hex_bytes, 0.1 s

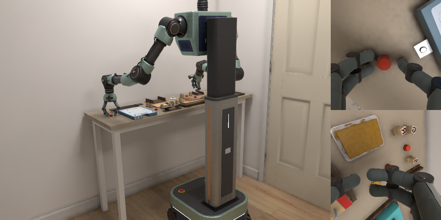R 218 431 2321, -20 81 55, -28 -59 76, 12, tips 0 -43 132, 12 -14 124, -12 -14 124. L -386 521 1917, 0 100 0, 100 0 -1, 34, tips 0 26 145, 12 -25 146, -12 -25 147. Base. Camera 539, -1 26 97, 100 3 0

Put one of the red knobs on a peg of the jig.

800800800800800800E8A8008008008008008008008008007FD7FD809800800800E268007EE800800810800800800800800800800
